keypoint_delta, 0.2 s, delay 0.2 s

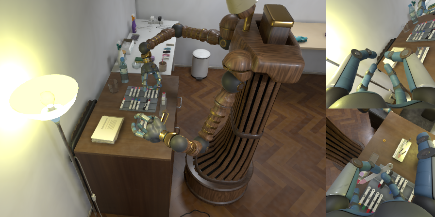R -69 1026 1359, 21 80 -56, -90 38 21, 8, tips 0 -13 163, 127 0 172, 0 15 163, -126 0 171. L -132 922 924, -73 15 67, 66 -10 74, 39, tips 0 29 179, 29 0 179, 0 -30 179, -29 0 179. Base. Camera 2062, 0 67 74, 100 0 0

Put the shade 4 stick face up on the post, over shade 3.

R511490528486454451501449445t500503498i500500500m500497498r500500500 L502507561559498528548512558t500500501i499500500m500501500r500500500 B500500500
